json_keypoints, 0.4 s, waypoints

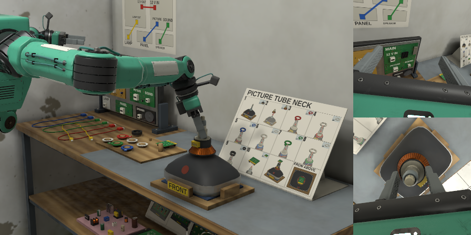R 503 -576 190, 28 -18 -94, -55 -83 0, 50. L 556 259 398, 85 -52 -10, -52 -85 -2, 110. Base. Camera -538 -1754 637, 61 76 -25, 78 -62 0
{"right": {"points": [469.2, -554.1, 303.3, 521.9, -547.0, 190.2, 483.2, -605.3, 190.1]}, "left": {"points": [454.2, 320.8, 410.1, 522.5, 203.4, 396.7, 590.1, 314.4, 399.2]}, "base": [0.0, 0.0, 0.000]}

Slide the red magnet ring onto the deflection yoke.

{"right": {"points": [469.5, -554.3, 303.6, 524.6, -543.3, 190.5, 480.8, -609.2, 190.4]}, "left": {"points": [454.4, 320.7, 409.6, 522.7, 203.3, 396.3, 590.3, 314.3, 398.8]}}
